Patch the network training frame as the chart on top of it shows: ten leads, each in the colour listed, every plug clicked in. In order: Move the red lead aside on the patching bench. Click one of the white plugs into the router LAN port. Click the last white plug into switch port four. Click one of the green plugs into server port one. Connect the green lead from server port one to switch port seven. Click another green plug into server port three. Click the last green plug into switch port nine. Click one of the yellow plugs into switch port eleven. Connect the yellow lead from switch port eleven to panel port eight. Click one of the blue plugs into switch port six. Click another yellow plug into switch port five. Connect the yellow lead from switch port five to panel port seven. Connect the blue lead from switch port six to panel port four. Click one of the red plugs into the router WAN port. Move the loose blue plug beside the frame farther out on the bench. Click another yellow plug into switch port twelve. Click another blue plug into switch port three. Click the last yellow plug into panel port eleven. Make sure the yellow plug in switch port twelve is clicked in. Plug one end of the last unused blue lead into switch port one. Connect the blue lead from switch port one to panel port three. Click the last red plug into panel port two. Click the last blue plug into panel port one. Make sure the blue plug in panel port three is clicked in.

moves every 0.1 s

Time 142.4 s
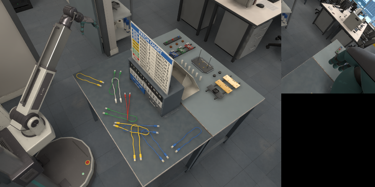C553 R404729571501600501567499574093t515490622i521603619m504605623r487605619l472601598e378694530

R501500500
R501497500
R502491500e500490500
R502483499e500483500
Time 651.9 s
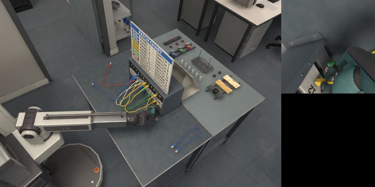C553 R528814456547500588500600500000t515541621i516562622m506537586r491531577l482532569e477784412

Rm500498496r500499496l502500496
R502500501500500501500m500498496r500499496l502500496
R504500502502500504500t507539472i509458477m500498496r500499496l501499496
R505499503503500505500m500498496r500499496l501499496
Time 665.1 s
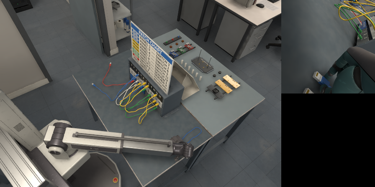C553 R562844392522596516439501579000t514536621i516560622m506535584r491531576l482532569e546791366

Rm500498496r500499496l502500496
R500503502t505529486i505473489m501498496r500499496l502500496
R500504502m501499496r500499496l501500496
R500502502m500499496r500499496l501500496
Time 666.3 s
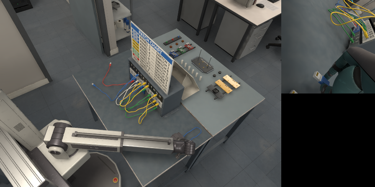C553 R561833392522596517439500579000t514537621i516561622m507532571r492528564l483531556e546782366

hold
hold
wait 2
R495500506500507505500t503511496i501489497l501500501
R491500512500514511500t503510496i501490497
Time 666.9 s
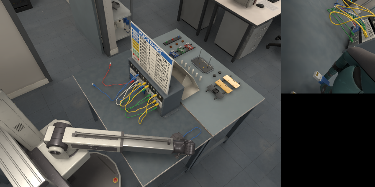C553 R561833393521596517440499580000t514537621i516561622m507533570r492528564l483531556e545782367

R488500516499518515500
R487499518499520517500t502512496i502487497
R486499518500521517500t502514495i502485496
R485501518500522516500t502516494i502483495
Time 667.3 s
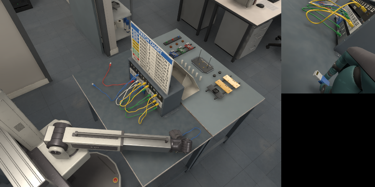C553 R554833400499599512470488595000t515537622i516561622m507533570r492528564l483531556e541784370

R483503519501524513500t503518492i503482494
R481504521502526510500t503520491i503480493
R480504521501526508500i503481494
R481504520500525510500t503519492
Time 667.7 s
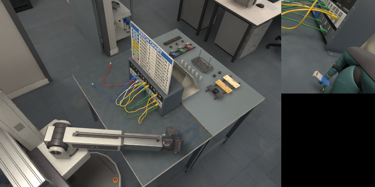C553 R546835409488598517510485598000t514537621i516561622m507533570r492528564l483531556e528787374

R483503519500521515500
R485503517501517520500
R487505515501512524500
R487508513501508525500
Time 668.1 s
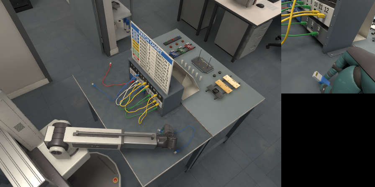C553 R538836416465591523539492592000t514537621i516560622m507533570r492528564l483531556e523791378

R487515511501504520500t503516493i503484495
R486520510501502513500t502509497i501491498
R488517508501501506500t502507497i501493498
R492511505500500502500t502507498
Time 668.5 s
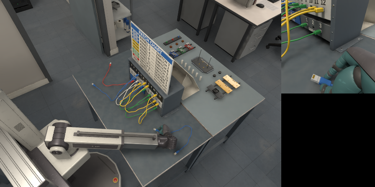C553 R531843421448581526544500590000t514537621i516561622m507533570r492528564l483531556e524799381

R495508503
R496506503
Rt502509497i502489497
Rt502510497i502486497
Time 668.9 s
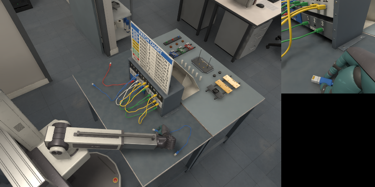C553 R530844421447581526544500590000t514538621i516562622m507533570r492528564l483531556e523800381

Rt502512496i503484496
R498505503t502514495i503482495
Rt502516494i503481494
Rt502517493i502480493
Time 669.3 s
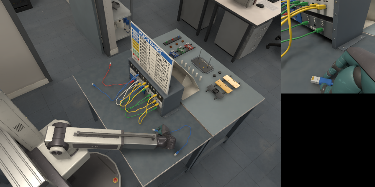C553 R530844421447581526544500590000t515538621i517561622m507533570r492528564l483531556e523800381

hold
hold
hold
hold
R501490498501502501500t503521491i504477492
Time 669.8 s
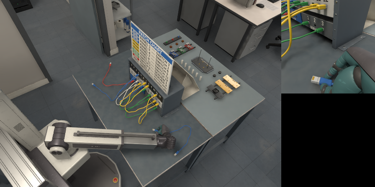C553 R530844421447581526544500590000t514538621i516561622m507533570r492528564l483531556e523800382

R504473493502504502500t504525488i505472489
R507457489502505502500t504523489i504475490
R508450486502505503500t504520491i502478492
R508447486502506504500t506523490i503476491
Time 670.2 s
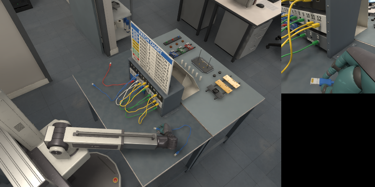C553 R532830417447579530549500587000t512538621i519559622m507533570r492528564l483531556e523788376

R508447486502507504500t508526488i498474489
R507447486502508503500t511525487i495474487
R506447487503509503500t514525487i503471488
R505446487503509504500t514526486i504472488
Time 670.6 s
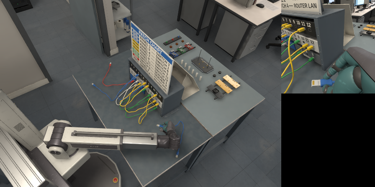C553 R535804411447575540560499580000t510538621i517559622m507533570r492528564l483531556e522769368

R505447487503509504500
R506447487503509503500t510530484i505474489
R505446486503509503500
R505446487503509503500t504529485
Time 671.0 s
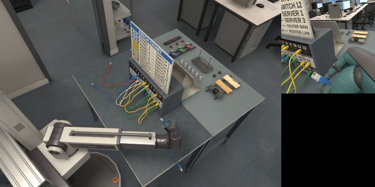C553 R537780405450571550571499571000t518537622i516560622m507533570r492528564l483531556e520751361

R505446487503510503500
R503446488504510503500t502528486
R501446489504510503500
R499446490504510503500
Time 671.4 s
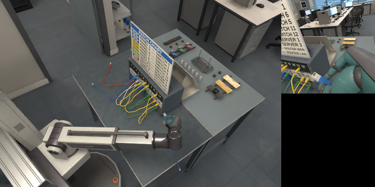C553 R539756399456566561581499559000t517537622i516560622m507533570r492528564l483531556e516733355

R498445490505511502500
R498446490505511502500
R498446491505510503500
R498445491505510503500
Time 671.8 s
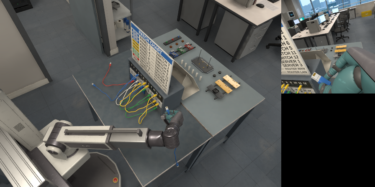C553 R538732394464560572589499546000t517537622i516560622m507533570r492528564l483531556e509715349

R498446491505511502500
R498446491505511502500
R498446491506511502500
R497446491506511502500t502528485i505472488
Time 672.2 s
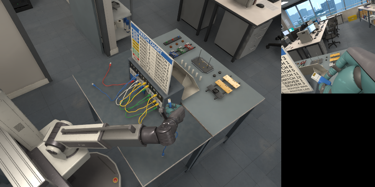C553 R537708390475553581595499530000t517537622i516560622m507533570r492528564l483531556e503698345

R497447492505510502500
R498453493504509502500
R499462494504507501500
R500478498502504501500
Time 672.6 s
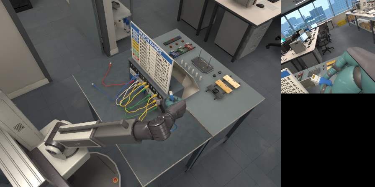C553 R536687386485548587599500517000t514538621i517560622m507533570r492528564l483531556e497682343

hold
Rt505524488i503475490
R501500501501500499500t505516494i502484495
Rt504511496i500488497
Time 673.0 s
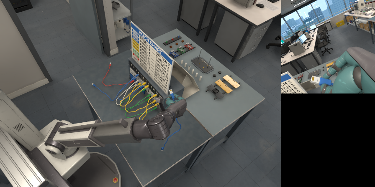C553 R536685386486547587599500516000t513538621i519560622m507533570r492528564l483531556e497681343

R500500501500500500500
Rt504512496
Rt504513495i501489497
hold
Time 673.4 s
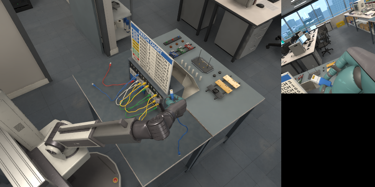C553 R536685386486547587599500516000t514535622i516559622m507533570r492528564l483531556e497681343

B500503500
B499509500
B499516500
B499523500
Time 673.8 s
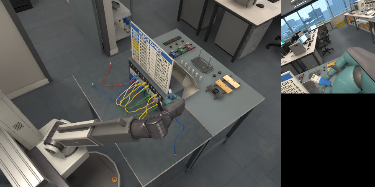C553 R533685388486547587599500516000t515536622i516559622m507533570r492528564l483531556e493681345

B498530500
B497537500
B497543500
B497548500
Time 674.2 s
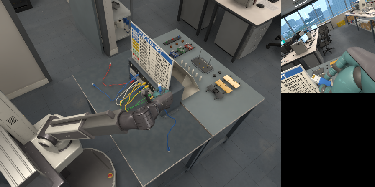C553 R520685398486547587599500516000t515536622i516559622m507533570r492528564l483531556e481681355

B497552500
B497556500
B496560500
B496563500
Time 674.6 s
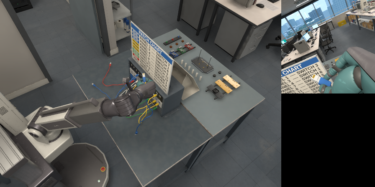C553 R501685413486547587599500516000t515535622i516559622m507533570r492528564l483531556e462681370

B496565499
Rt502515494i502490497 B495566499
B495566500
B496566500
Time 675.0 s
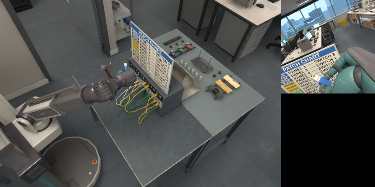C553 R478685431486547587599500515000t515537622i516560622m507533570r492528564l483531556e439681387

Rt502513495 B496565500
B496562500
B496559500
B496556500
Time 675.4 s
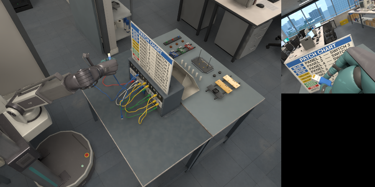C553 R456685448486547587599500515000t514537621i517561622m507533570r492528564l483531556e417681404

B497552500
B497547500
B497541500
B498536499
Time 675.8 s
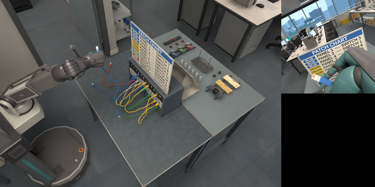C553 R440685461487547587599500515000t514537621i517561622m507533570r492528564l483531556e401681417

B498529499
B498522500
B499515500
B500508500
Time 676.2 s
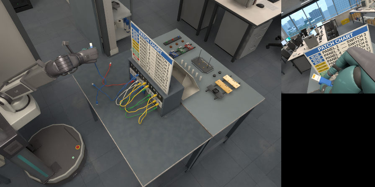C553 R431685467487547587599500515000t514537621i517561622m507533570r492528564l483531556e393681424

hold
hold
hold
hold
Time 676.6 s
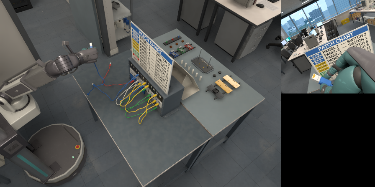C553 R431685467487547587599500515000t514537621i517561622m507533570r492528564l483531556e392681424

hold
hold
R500500504500501500500
R495501516500505500500
